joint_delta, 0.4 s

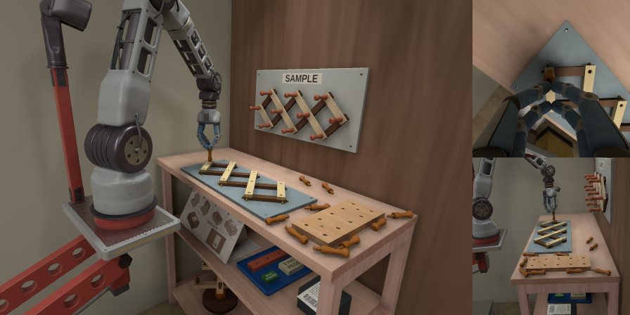R joints -18 14 120 0 46 72, 716 137 113, 1 0 -100, 58 -81 0, 0, tips 19 -7 146, 18 6 146, -18 7 146, -18 -7 146. Torso joints 375. Base. Camera 18 -700 371, 69 67 -28, 70 -71 2

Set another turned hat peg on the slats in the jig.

R605453564571472510506t500497501i500505501m500504501r500496501
